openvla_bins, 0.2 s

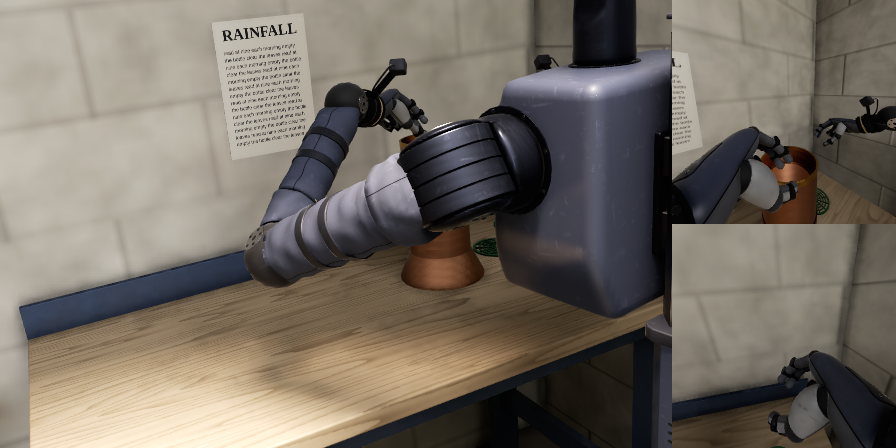R 385 -207 1519, -59 68 43, 5 -51 86, 41, tips 15 19 124, 23 75 125, 6 75 125, -10 40 66, -22 39 59. L 162 -186 1301, 73 47 49, 8 66 -75, 24, tips 15 -27 124, 24 -66 126, 7 -66 125, -10 -40 67, -21 -39 59. Base. Camera 1294, -12 -95 -30

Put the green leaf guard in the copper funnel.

130 165 136 113 125 127 109 128 128 128 128 128 128 128 128 128 128 128 128 128 128 128 103 145 115 128 128 128 66 128 128 128 128 128 128 128 128 128 128 128 128 128 128 128 128 128 128
